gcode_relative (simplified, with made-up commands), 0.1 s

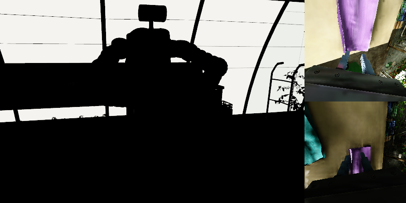R 720 -8 867, -3 58 -81, -9 81 58, 32. L 952 5 866, 13 48 -87, 24 84 49, 35. Base. Camera 1752 -375 1282, -95 22 -23, 22 98 1

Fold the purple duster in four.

T1 G91 G1 X-0.3 Y-2.5 Z4.3 A-1.0 B-0.4 C2.1 S33.7
T2 G91 G1 X0.3 Y6.0 Z4.3 A-2.4 B0.5 C-2.8 S36.7
